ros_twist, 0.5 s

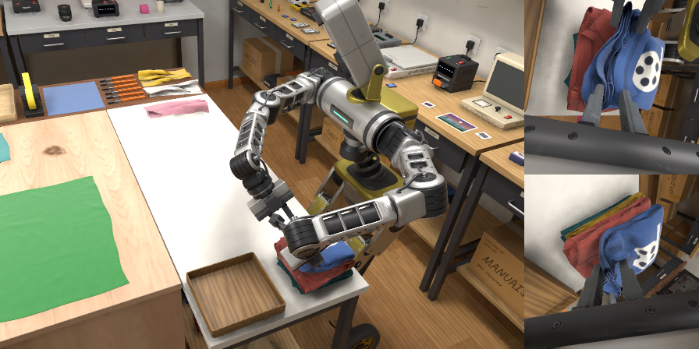R 407 235 970, -42 51 -75, -87 1 49, 23. L 410 338 970, -46 -38 -80, -87 1 49, 23. Base. Camera 905 961 1767, -39 -71 -58, -89 45 5

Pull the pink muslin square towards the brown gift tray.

right_twist: {linear: {x: 0.019, y: 0.001, z: 0.065}, angular: {x: 0.00, y: -0.14, z: 0.00}}
right_gripper: {position: 0.026}
left_twist: {linear: {x: 0.018, y: 0.000, z: 0.064}, angular: {x: -0.01, y: -0.14, z: 0.00}}
left_gripper: {position: 0.026}
cmd_vel: {linear: {x: 0.000, y: 0.000}, angular: {z: 0.000}}
